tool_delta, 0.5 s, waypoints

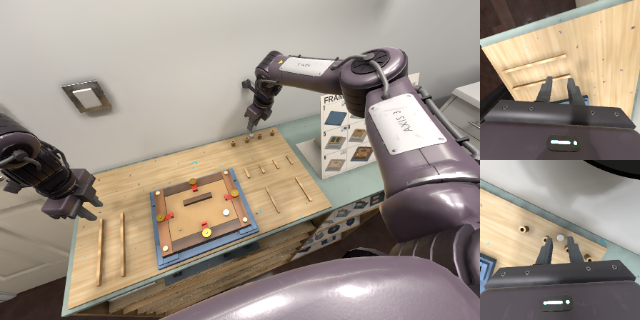R 53 550 619, -20 97 16, 64 0 77, 28. L -398 515 233, 0 100 0, -2 0 100, 28. Base. Camera 632, 0 78 62, 100 0 0

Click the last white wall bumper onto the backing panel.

R485500549500500500500 L500500500500500500500 B500500500
